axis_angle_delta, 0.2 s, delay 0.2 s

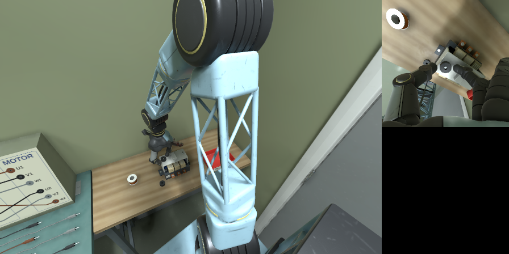R 520 -45 972, 1 -1 -100, 35 -94 2, 37, tips 0 -32 176, 30 122 159, 0 29 178, -30 119 162. Camera 8 154 1648, 61 -44 -66, -59 -81 0

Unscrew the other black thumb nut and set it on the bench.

position: 0.1 0.0 0.0; rotation: -0.17 -0.24 0.96 0.8; gripper: 2.4; thumb: 0.0 0.8 0.0; index: 0.0 0.2 -0.2; middle: 0.0 -0.7 0.0; ring: 0.0 0.6 -0.6
